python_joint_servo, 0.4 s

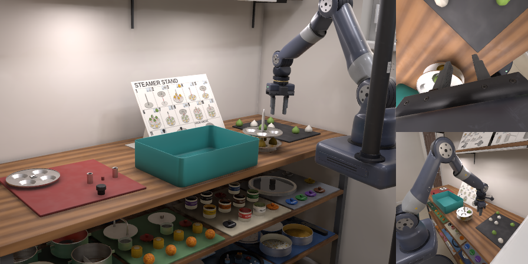R joints -2 43 83 1 54 19, 542 23 131, 0 1 -100, -29 -96 -1, 43. Torso joints 533. Base. Camera -970 1285 543, 84 -48 -26, -49 -87 3
arm.servo_j([-0.042, 0.752, 1.441, 0.012, 0.951, 0.334])
arm.gripper.move(0.043)
torso.move(0.533)
base.move(0.000, 0.000, 0.000)

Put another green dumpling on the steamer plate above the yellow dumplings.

arm.servo_j([0.134, 0.864, 1.336, 0.002, 0.939, 0.125])
arm.gripper.move(0.046)
